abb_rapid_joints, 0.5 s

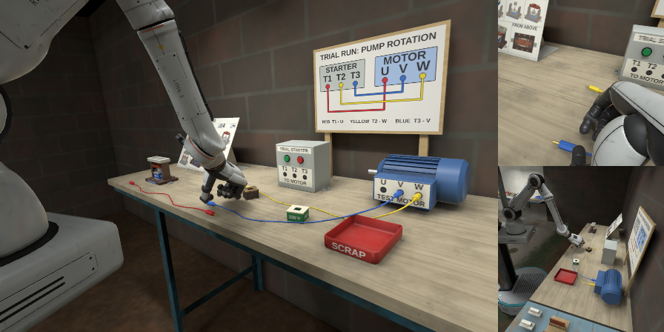R joints 9 38 121 -35 -33 72, 658 33 807, 14 48 -87, 96 -28 0, 9, tips 24 45 155, 25 89 156, 9 62 105, -14 57 94, -30 55 85. Torso joints 547. Base. Camera -79 -462 1111, 88 42 -22, 42 -90 -8
MoveAbsJ [9.4,38.0,120.7,-34.5,-32.9,72.4], vmax, fine, tool0;
g_MoveTo 9.4;
Set_thumb [23.8,44.6,154.7];
Set_index [25.3,88.8,156.5];
Set_middle [9.0,61.7,105.3];
Set_ring [-14.1,56.9,93.8];
Set_little [-30.5,55.0,84.9];
Set_torso [547.0];
Set_base [0.0,0.0,0.0];

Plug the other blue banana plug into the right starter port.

MoveAbsJ [7.1,43.2,119.0,-25.4,-35.7,66.5], vmax, fine, tool0;
Set_thumb [24.0,44.3,154.9];
Set_index [25.3,88.7,156.4];
Set_middle [9.0,62.0,104.7];
Set_ring [-14.2,56.9,93.8];
Set_little [-30.3,54.8,84.3];
Set_base [0.2,-0.1,0.0];
